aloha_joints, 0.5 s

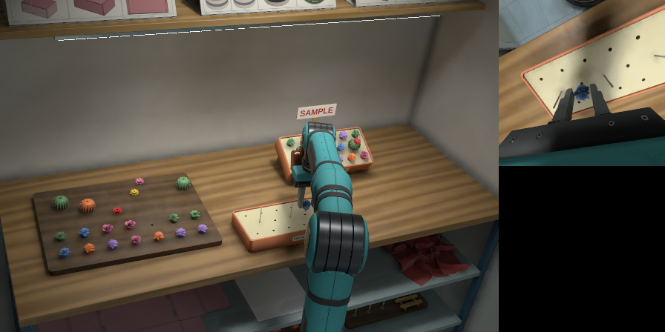R joints 16 5 97 0 78 -16, 687 -174 89, 0 0 -100, -1 100 0, 31. Base. Camera -756 440 1190, 81 -24 -54, -22 -97 10
[0.271, 0.095, 1.689, -0.001, 1.356, -0.280, 0.28, 0.000, 0.000, 0.000]

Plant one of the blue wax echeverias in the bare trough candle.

[0.271, 0.097, 1.712, -0.001, 1.332, -0.280, 0.26, 0.000, 0.000, 0.000]
